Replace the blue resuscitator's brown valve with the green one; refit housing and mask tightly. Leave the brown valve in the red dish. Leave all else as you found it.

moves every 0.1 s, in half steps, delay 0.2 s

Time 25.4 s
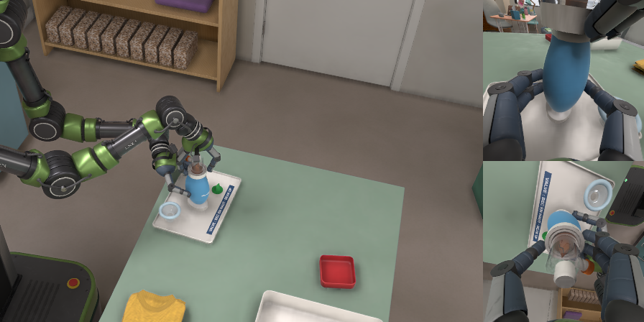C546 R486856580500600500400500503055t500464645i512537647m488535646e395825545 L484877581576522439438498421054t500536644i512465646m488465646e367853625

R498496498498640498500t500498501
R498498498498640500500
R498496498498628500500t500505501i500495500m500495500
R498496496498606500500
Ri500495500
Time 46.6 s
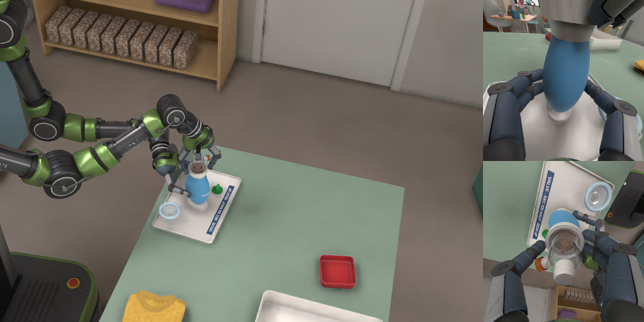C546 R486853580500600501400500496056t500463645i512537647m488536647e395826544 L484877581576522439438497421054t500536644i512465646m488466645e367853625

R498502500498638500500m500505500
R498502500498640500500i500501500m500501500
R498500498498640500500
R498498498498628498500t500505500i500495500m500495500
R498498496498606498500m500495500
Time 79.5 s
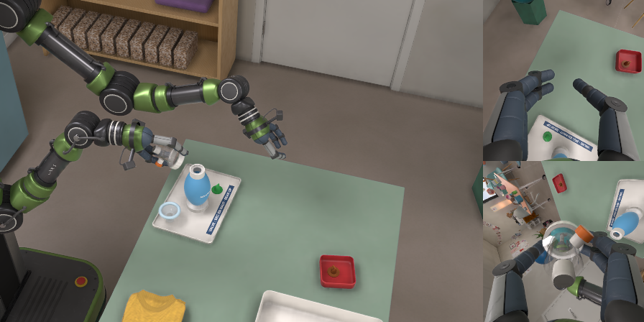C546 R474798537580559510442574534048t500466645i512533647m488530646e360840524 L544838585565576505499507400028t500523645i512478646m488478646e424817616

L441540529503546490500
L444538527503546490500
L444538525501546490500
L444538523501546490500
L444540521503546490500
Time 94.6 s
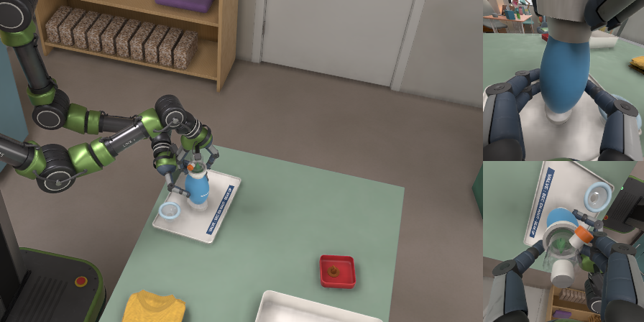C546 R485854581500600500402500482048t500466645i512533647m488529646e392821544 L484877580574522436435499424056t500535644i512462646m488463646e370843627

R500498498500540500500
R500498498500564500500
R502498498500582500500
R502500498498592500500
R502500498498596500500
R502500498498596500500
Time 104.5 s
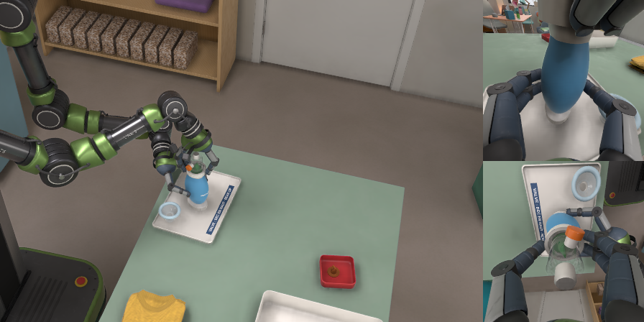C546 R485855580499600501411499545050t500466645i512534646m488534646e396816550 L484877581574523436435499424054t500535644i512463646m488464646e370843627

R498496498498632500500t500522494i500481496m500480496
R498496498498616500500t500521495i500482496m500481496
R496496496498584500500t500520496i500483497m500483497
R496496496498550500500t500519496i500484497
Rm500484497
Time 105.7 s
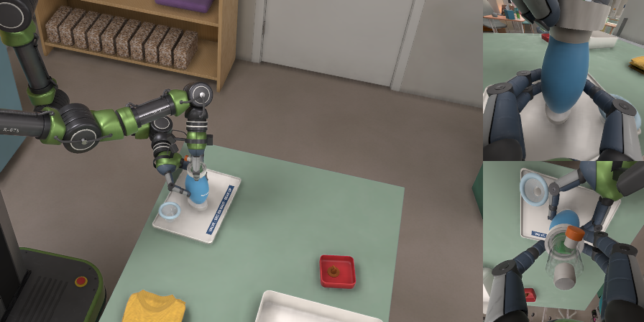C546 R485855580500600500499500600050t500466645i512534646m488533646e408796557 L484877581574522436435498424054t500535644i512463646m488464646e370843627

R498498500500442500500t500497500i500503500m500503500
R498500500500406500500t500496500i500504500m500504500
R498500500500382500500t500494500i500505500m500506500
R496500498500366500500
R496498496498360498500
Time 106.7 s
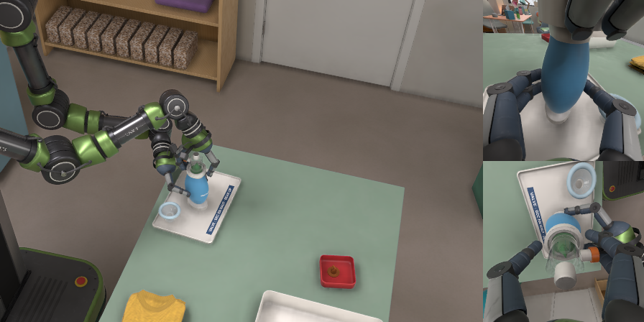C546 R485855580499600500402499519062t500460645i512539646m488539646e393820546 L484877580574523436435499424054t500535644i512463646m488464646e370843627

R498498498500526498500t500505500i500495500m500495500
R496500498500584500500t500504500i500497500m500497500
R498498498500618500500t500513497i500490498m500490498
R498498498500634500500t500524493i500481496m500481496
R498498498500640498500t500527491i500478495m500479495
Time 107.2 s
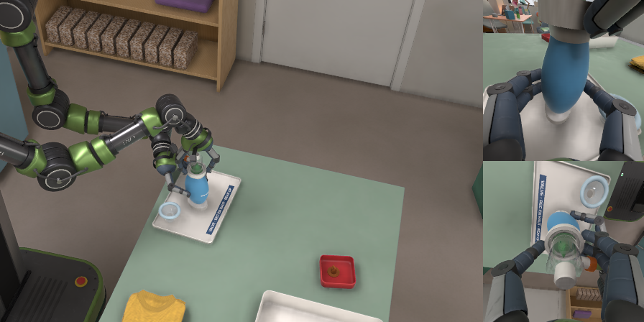C546 R485855580499600500402499518053t500465645i512535646m488535646e393819547 L484877580574523436435499424054t500535644i512463646m488464646e370843627

R498498500498640498500t500526492i500478495m500478495
R498498498498638498500t500519496i500484497m500484497
R498496498498624500500t500506499i500495499m500495499 Li500524493
R498496498498598500500t500499500i500501500m500501500
R498498498498538500500t500498500i500503500m500503500
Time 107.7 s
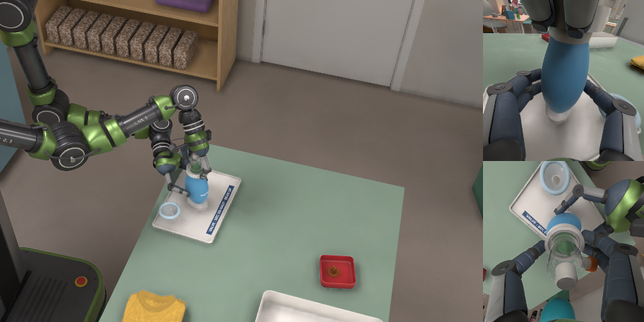C546 R485855580500600501462499592049t500467644i512534646m488533646e404804555 L484877581574522436435499424054t500535644i512463646m488464646e370843627

R498498498500474500500t500497500i500504500m500504500
R496498498500416500500t500497500i500504500m500504500
R496498498500384500500t500494500i500504500m500505500
R496498498500366500500t500495501
R498498498500360498500
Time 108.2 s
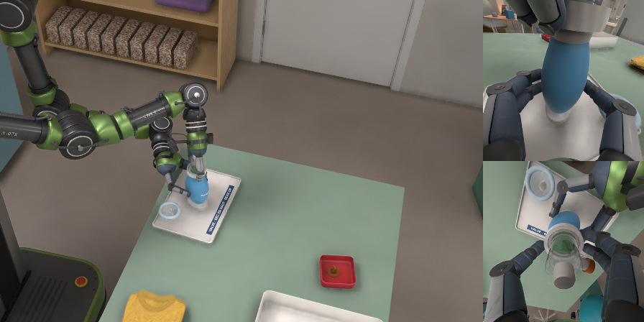C546 R485855580500600501463499593058t500463644i512538646m488537646e402807554 L484877581574523436435498424054t500535644i512464646m488464646e370843627

R498498498500360498500
R498498496500362498500t500505500i500496500m500496500
R498498496500378498500t500505500i500495500m500495500
R500498498500402498500t500505500
R500498498500464498500t500505500i500495500m500495500
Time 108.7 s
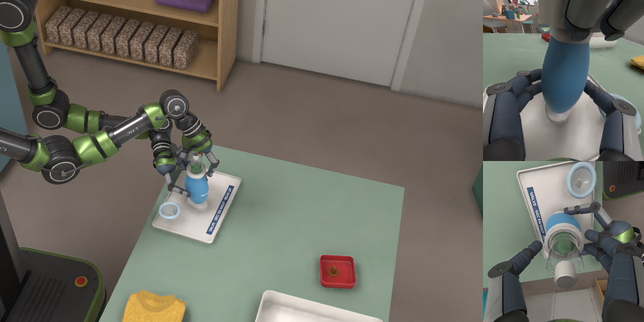C546 R485855580499600500402499519061t500460645i512539646m488539646e393820546 L484877581574523436435499424054t500535644i512464646m488464646e370843627

R498498498500526498500t500501500i500500501m500499500
R496500498500584500500t500508499i500494500m500494500
R496500498500616500500t500519495i500485497m500486497
R498498500500634500500t500529490i500477494m500477494
R498498498498640498500t500525492i500480495m500480495
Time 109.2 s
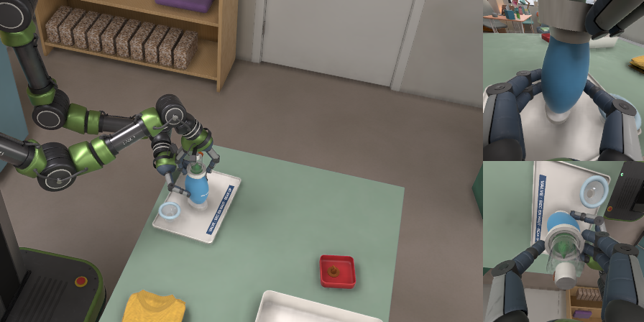C546 R485855580499600500402499518052t500466645i512534647m488535646e393819547 L484877581574523436435499424054t500535644i512464646m488464646e370843627

R500498498498642498500t500523494m500480496
R498496498498638500500t500516496i500485497m500486497
R498496498498624500500t500506499i500495499m500495499
R496496498498598500500t500499500i500501500m500501500
R498496498498538500500t500498500i500502500m500502500
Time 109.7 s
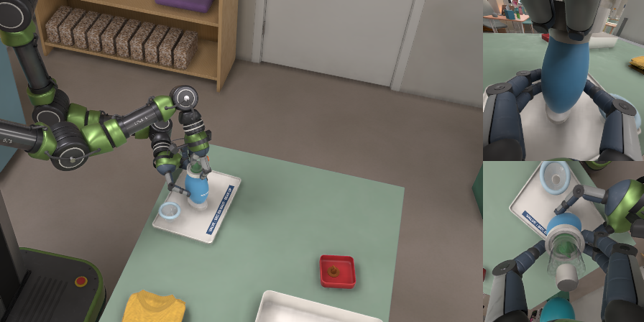C546 R485855580500600501462499592049t500467644i512533646m488534646e404804555 L484877581574522436435498424054t500535644i512463646m488464646e371843627

R496498498500476500500t500498500i500503500m500503500
R496498498500418500500t500497500i500505500m500504500
R496498498500384500500t500494500i500506500m500505500
R496498498498366500500t500493500
R498498496498360500500t500495501
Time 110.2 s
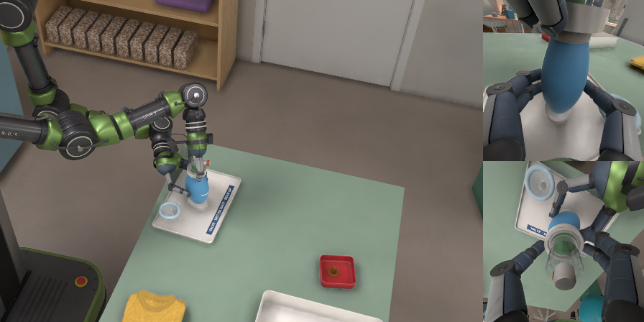C546 R486855580500600501464499593057t500463645i512537646m488537646e402807554 L484877581574523436435498424054t500535644i512464646m488464646e370843627

R498500496498360498500t500498501m500502501
R498498496500362498500t500505501i500495501m500496501
R498498498500378498500t500505500m500495500
R500498498500404498500t500505500i500495500m500495500
R500498498500464498500t500505500i500495500m500495500
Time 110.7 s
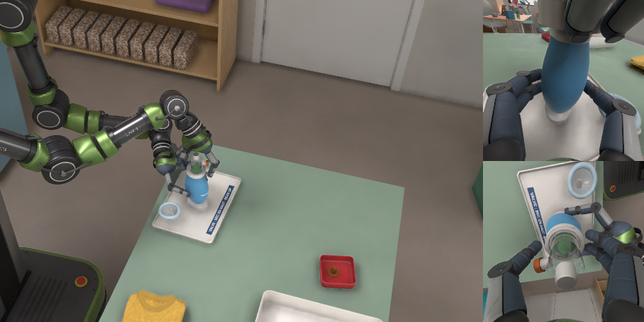C546 R485855580499600500402499519062t500460646i512539647m488539647e392820546 L484877580574523436435499424054t500535644i512464646m488464646e370843627

R498498498500526498500t500505500i500495500m500495500
R496500498500582500500i500497500m500497500
R496500500500616500500t500512497i500490498m500490498
R498498500500634500500t500522493i500483496m500483496
R498498498500640500500t500522493i500482496m500482496
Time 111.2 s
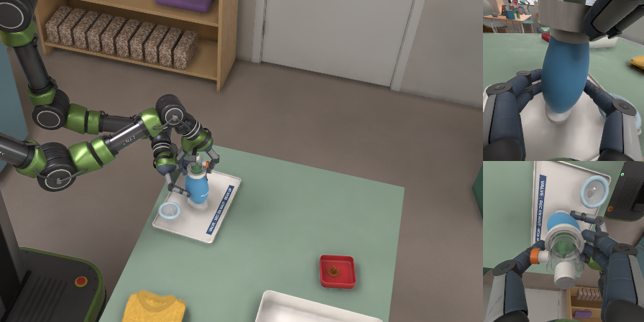C546 R485855580499600500402499518053t500465646i512535647m488534647e393819547 L484877580574523436435499424054t500535644i512464646m488464646e370843627

R498498498500642498500t500521494i500481496m500481496
R498498498498640498500t500518496i500482497m500483497
R498498498498624500500t500516497i500484497m500484497
R496496498498602500500t500515497i500485497m500485497
R496496496498566502500t500515497i500487498m500487498
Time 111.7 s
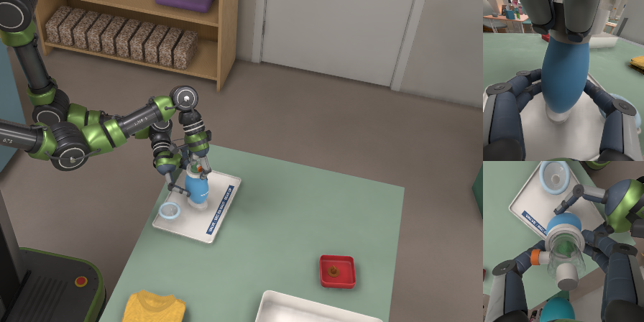C546 R485856580500600501462499593049t500467645i512534646m488533646e404804555 L484877581574523436435498424054t500535644i512463646m488464646e371843627

Rt500514497m500488498
Ri500488498
Rt500513498m500488498
hold
Rm500489498
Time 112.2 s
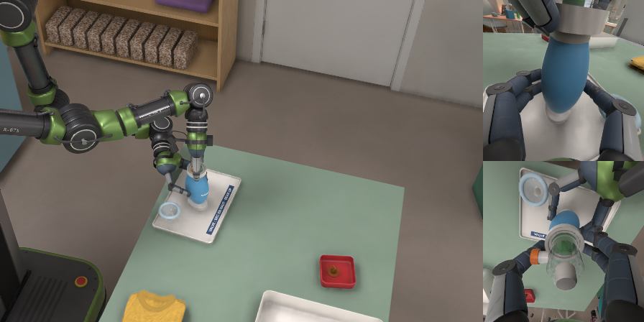C546 R485856580500600500499500600050t500467645i512534647m488533646e409796557 L484877581574523436435498424054t500535644i512463646m488464646e370843627

Rt500507499i500494499m500494499
Rt500500499i500500501m500499500
R496498500498484498500t500499500i500502500m500502500
R496498500500458498500t500498500i500503500m500503500
R496500500500424500500t500497500i500504500m500504500
R498498498500392500500t500494500i500505500m500506500
R498498498498372500500t500493500
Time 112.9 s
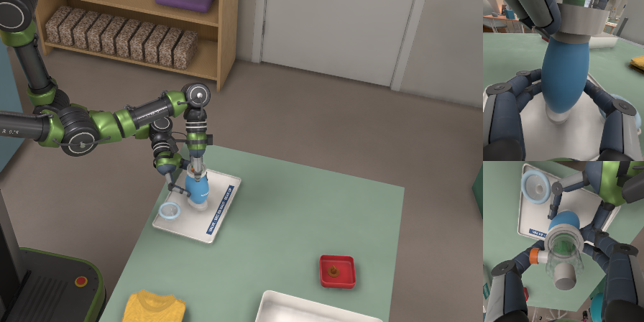C546 R485855580500600501479499598055t500464645i512537647m488536647e405802556 L484877581574523436435498424054t500535644i512464646m488464646e370843627

R498498496498362498500t500495500
R496498498498360498500t500498500
R496500496500360498500
R498498498500370498500t500505500i500495500m500495500
R500498498500386498500
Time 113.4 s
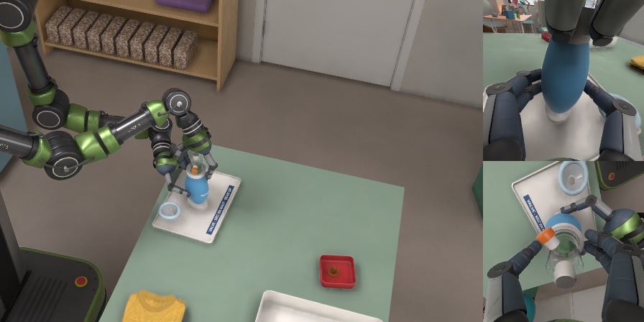C546 R485856580499600500407499537066t500458645i512540647m488540647e394818548 L484877580574523436435499424054t500535644i512464646m488464646e370843627

R500498498500432498500t500505500m500495500
R498498498500494498500t500505500i500495500m500495500
R496498496500558500500t500505500i500495500m500495500
R496500498500602500500t500503500i500497500m500498500
R498500500500628500500t500512497i500491498m500491498
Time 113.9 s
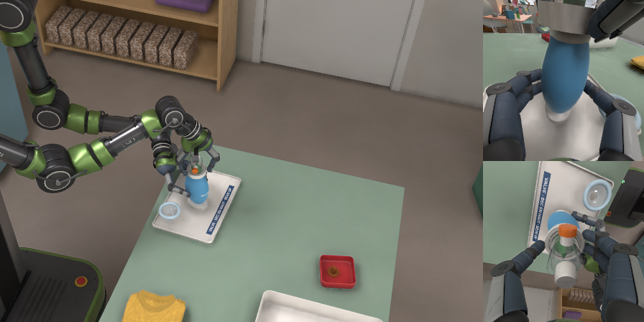C546 R485855580500600500400500501053t500464645i512535647m488535647e392821545 L484877580574523436435499424054t500535644i512464646m488464646e370843627

R498500500500638500500t500522494i500483496m500483496
R498498498500642500500t500523493i500482495m500482495
R498498498498642500500t500522494i500481496m500481496
R498496498498632500500t500511498i500491499m500491499
R498496498498616500500t500499500i500500501m500501500
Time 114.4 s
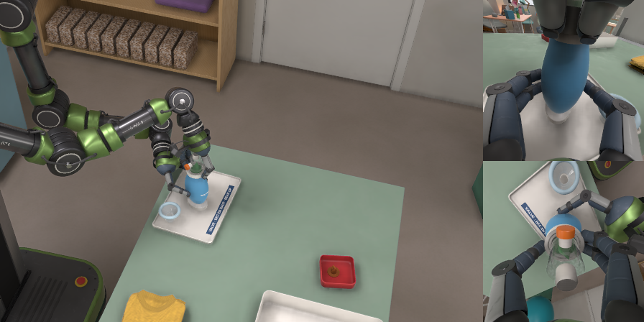C546 R485856580500600501445499583049t500467644i512533646m488533646e400810553 L484877581574523436435498424054t500535644i512464646m488464646e370843627

R496496498498574500500t500498500i500502500m500502500
R496496496498518500500t500497500i500503500m500503500
R496498498500458500500t500497500i500504500m500504500
R498498498500412500500t500495500i500506500m500505500
R496500498500384500500t500495501m500505500
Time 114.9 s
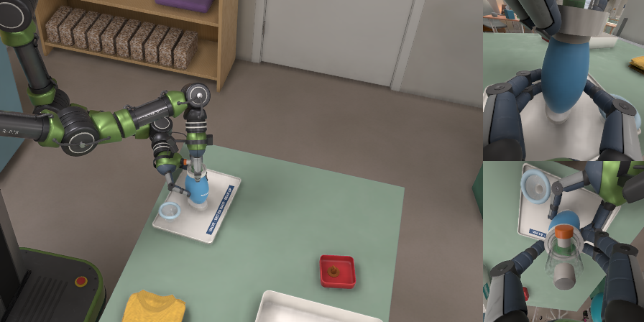C546 R486856580500600500483500599056t500463645i512536647m488536646e406801556 L484877581573523436435498424054t500535644i512464646m488464646e370843627

R498498498498372500500
R496498498498370500500i500501500
R498498498498370500500
R498498496500382498500t500505500i500495500m500495500
R498498496500400498500
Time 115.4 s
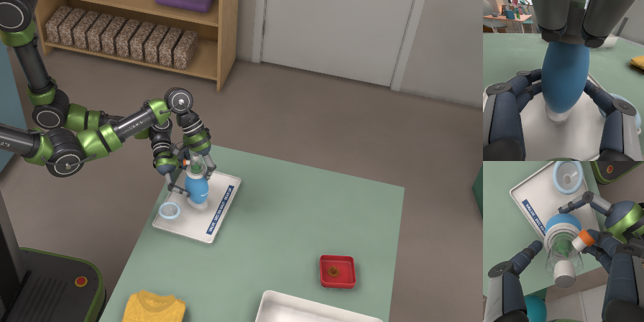C546 R485856580499600500413499549065t500458645i512541647m488540646e395816549 L484877581574523436435499424054t500535644i512464646m488464646e370843627

R498498498500442498500t500505500i500495500
R498498498500494498500t500505500i500495500m500495500
R498500500500548500500t500501500i500499500m500499500
R498500500502590500500t500509498i500493498m500493499
R498500500500616500500t500519495i500486497m500486498
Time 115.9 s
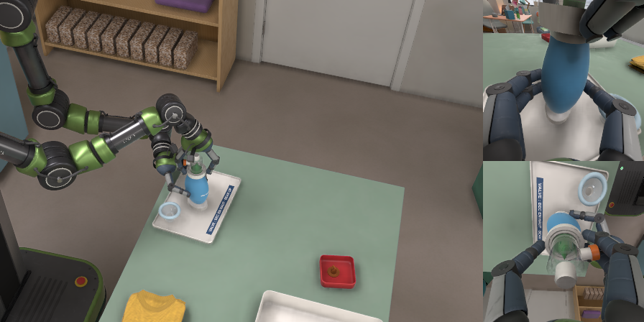C546 R485856580500600500402500518053t500464646i512535647m488535646e392820546 L484877580574523436435499424054t500535644i512464646m488464646e370843627

R498498498500628498500t500525492i500480495m500480496
R498498498498632500500t500522493i500482496m500482496
R498496498498632500500t500522494i500481496m500482496
R498496498498622500500t500519496i500483497m500483497
R496496498498600500500t500518496i500484497m500484497
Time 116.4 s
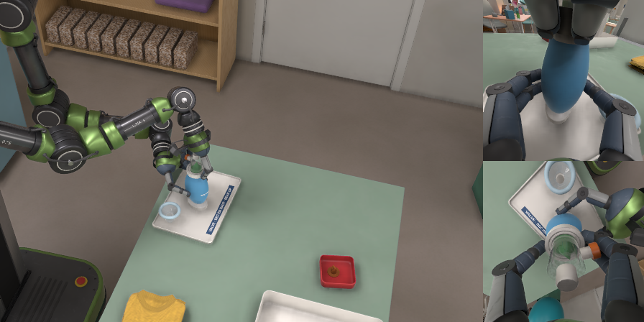C546 R485856580500600501452499588049t500468644i512534646m488533646e401808554 L484877581574523436435498424054t500535644i512464646m488464646e370843627

R496496496498570500500t500517496i500485497m500485497
R496496496498538500500i500486498m500487498
Rt500516497i500487498m500488498 Lt500473493m500526493
R496496498500506500500
Rt500515497i500488498
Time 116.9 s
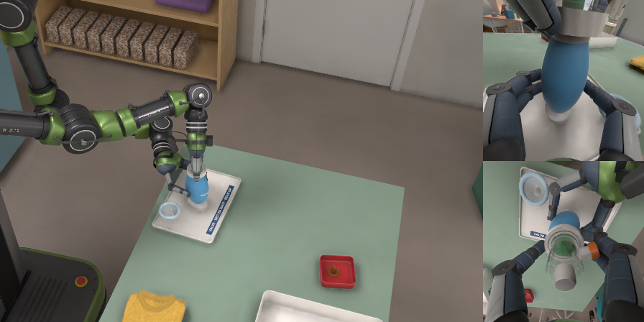C546 R485856580500600500498500600049t500467645i512533646m488533646e408797557 L484877581573523436434498425054t500535644i512463646m488464646e371843627

Rm500488498
Rt500511498i500491499m500491499
R498496498500500500500t500504500i500497500m500497500
R498496498500496500500t500499500i500501500m500501500
R498498498500476500500t500498500i500502500m500502500
R498498498500450500500t500497500i500503500m500503500
R496498500500414500500t500496500i500504500m500504500
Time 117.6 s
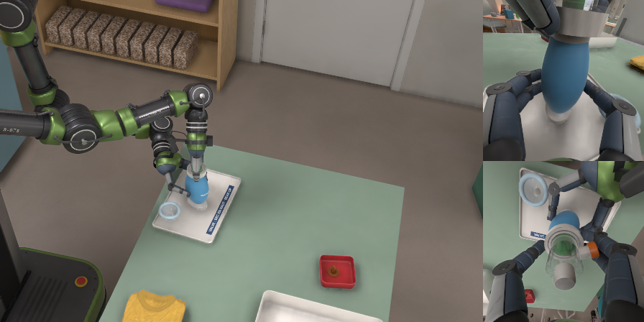C546 R485856580500600500497500600052t500465645i512534647m488534647e408797557 L484877581573523436434498425054t500535644i512464646m488464646e371843627

R496498500500386498500t500494500i500506500m500506500
R496500498500368498500
R496498496498366498500t500505500i500495500m500495500
R498498496498382498500t500505500i500495500m500495500
R498498496498412498500
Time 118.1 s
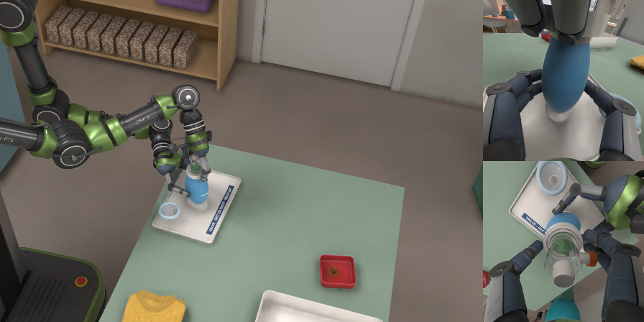C546 R485856580499600501433499574064t500459645i512540647m488540647e397813551 L484877581573523436435499424054t500535645i512464645m488464646e370843627

R498498498500470498500t500505500i500495500m500495500
R498498498500528500500i500496500m500497500
R496498498500568500500t500515497i500488498m500489498
R498498498500578500500t500525492i500480495m500481495
R498498498500558498500t500527490i500477494m500478494 L498500500498498502500
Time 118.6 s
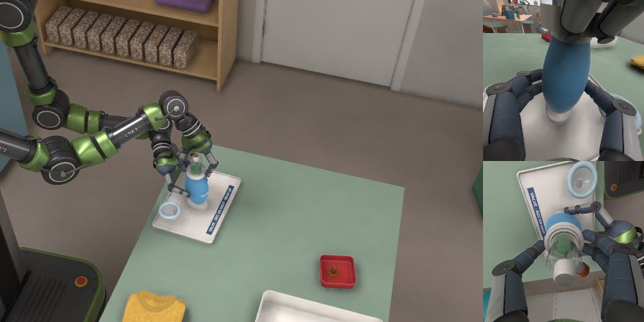C546 R485856580500600500412500547052t500465646i512535647m488534647e395816550 L484877580574523436435499424054t500536645i512464645m488465646e370843627

R498498498500532500500t500526492m500479495
Rt500522494i500479495m500481496
Rt500520495i500480496m500483497
Rt500519495i500481496m500484497
Rt500518496i500482497m500485497
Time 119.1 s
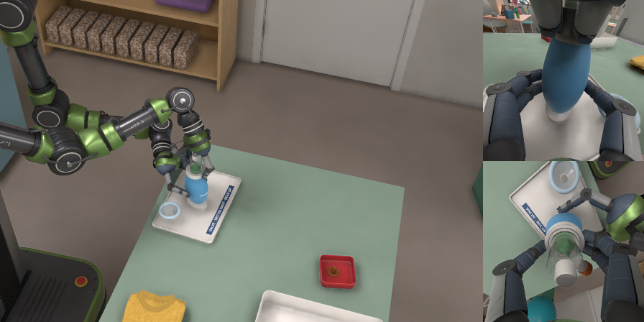C546 R485856580500600500430499572048t500468645i512534647m488532646e398812552 L484877580573523436434498425054t500536645i512464645m488465646e370843627

R496498498500514498500t500517496i500483497
R496498498500534498500i500484497m500486497
R496498498500554500500t500517496
R498498498498564500500t500516496
R498498498498558500500
hold
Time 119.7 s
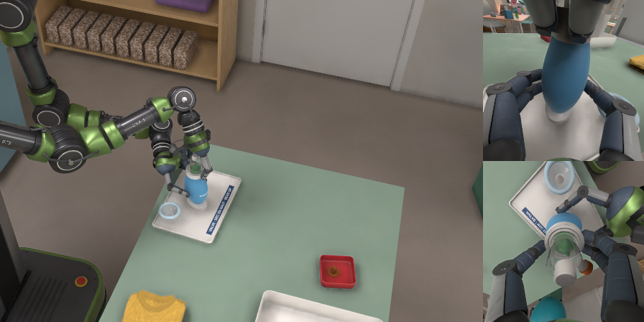C546 R485856580500600501444499583049t500467645i512534647m488533646e401809553 L483877580573522435434498425054t500535644i512464646m488464646e371843627

R498498498500522500500
Rt500517496i500487497 Lt500476495i500526493m500528492
hold
hold
Rt500513497i500490498m500489498
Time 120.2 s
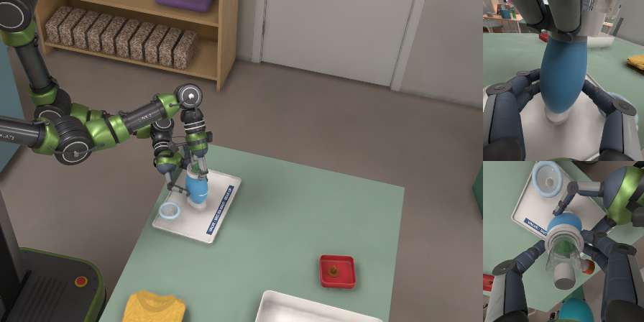C546 R485856580499600500460500592049t500467645i512532646m488533646e403806555 L484877581571522434432498426053t500533643i512463646m488463647e372843627

Rt500504500i500497500m500496500
Rt500499500i500501500m500501500
Rt500498500i500502500m500502500
Rt500497500i500504500m500502500
Rt500496500i500505500m500503500
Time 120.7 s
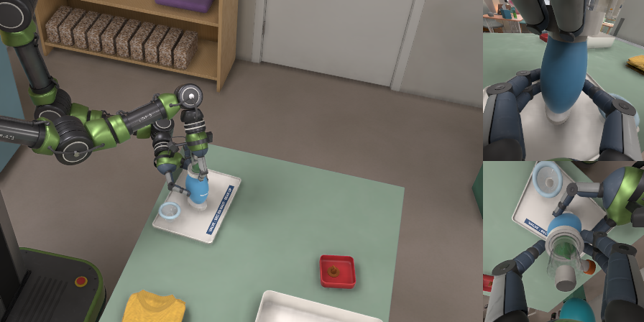C546 R485856579500600500462500592053t500465645i512533646m488536647e403805555 L484876581572522435434498425054t500534644i512463646m488464646e372843627

Rt500488500i500513500m500511500 Lt500472493i500524494m500525493
Rt500485500i500516500m500514500
R496496500i500513500
R496492498i500506500
R496484500i500502500
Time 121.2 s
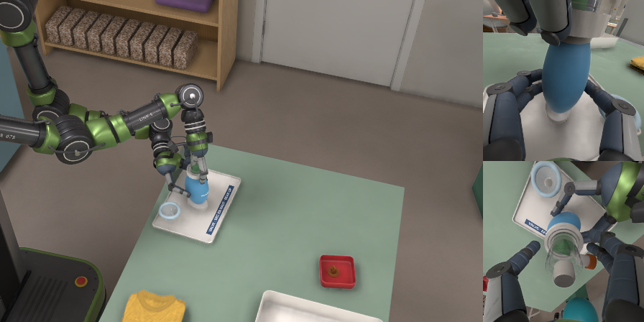C546 R485856580500600500463500593081t500450645i512549647m488548647e403805555 L484877580574522436435498424054t500536645i512464646m488465646e370843627

R496474500
R498458500m500501500
R498444498500498498500
R492432495500494498500
R483430491500490496500t500502500i500499500m500499500
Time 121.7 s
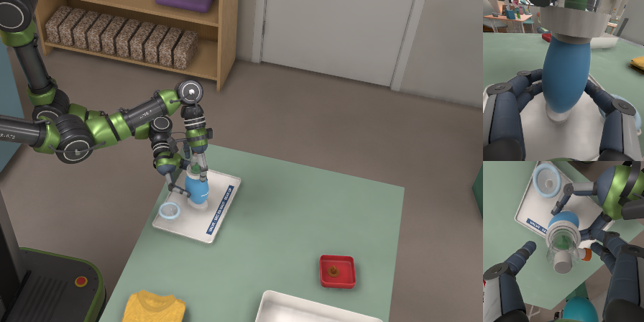C546 R486849580500600500463500593085t500448645i512551647m488550647e403804555 L484877580574522436435498424054t500536645i512464646m488465646e370843627

R463444481500482496500t500501500
R444464469500476494500
R425502458500468494500
R414534449500462494500
R416568449500460496500
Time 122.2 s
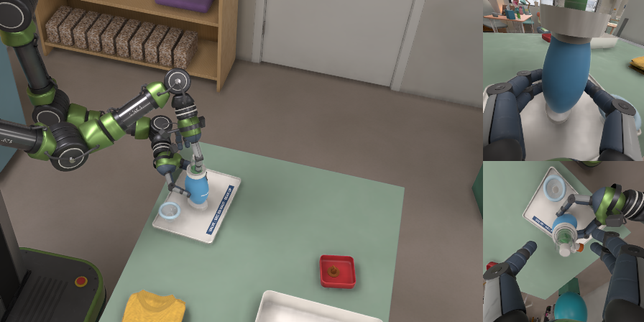C546 R478840576504600501451501587084t500449645i512550647m488550647e396814552 L484877581574522436435498424054t500536645i512464646m488465646e370843627

R428592452498460500500
R449610460498462504500
R469620467498464506500
R486616477498468506500
R497604484498472506500
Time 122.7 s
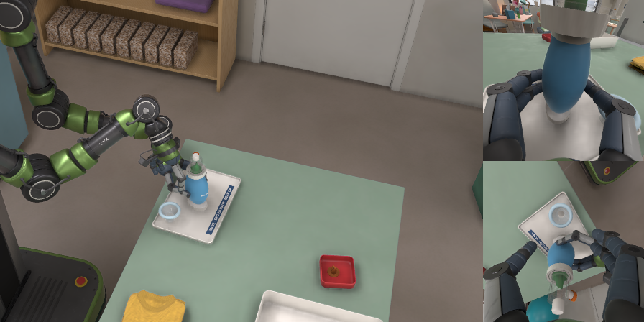C546 R465859566503600501428501570084t500449645i512550647m488550647e378831540 L484877580574522436435498424054t500536645i512464646m488465646e370843627

R505578490498478504500
R504552494500486502500
R504526496
R502510498500498500500
hold
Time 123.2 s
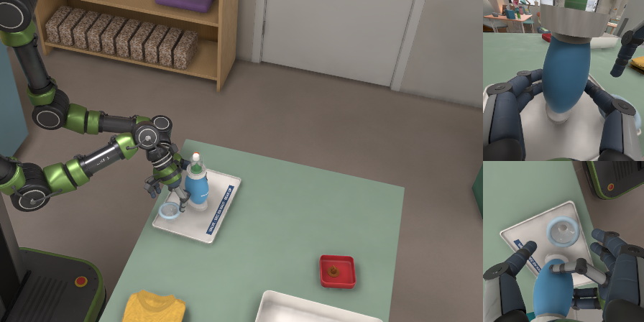C546 R465875564500600500419500558084t500449645i512550647m488550647e374834537 L484877580574522436435498424054t500536645i512464646m488465646e370843627

R498500500
hold
hold
hold
R498504500
R500512498
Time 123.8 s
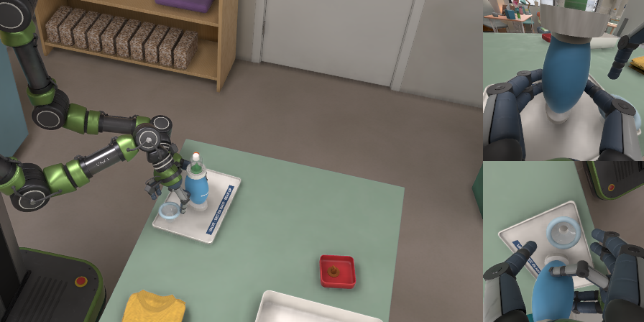C546 R465875564500600500419500558084t500449645i512550647m488550647e374833537 L484877580574522436435498424054t500536645i512464646m488465646e370843627

R500524498 Lt500471491i500522494
R500534498
R498538500
R498536500t500505500i500496500m500496500
R498528500t500513500i500488500m500488500
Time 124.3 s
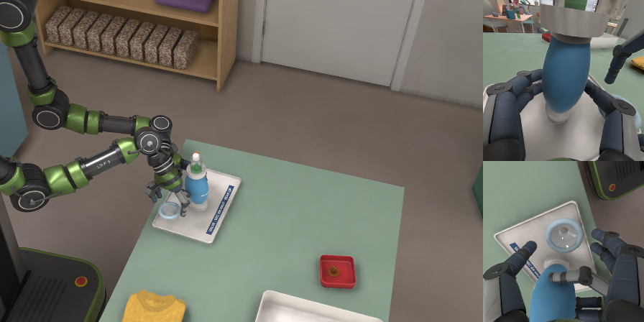C546 R466880564500600500419500558084t500449645i512550647m488550647e374834537 L484877580574522436435498424054t500535645i512464645m488465645e370843627

R498518498i500488500
Rt500512500i500488500m500488500
Rt500502500i500498500m500498500
Rt500505500i500497500m500498500
R498500500t500508499i500495499m500496499
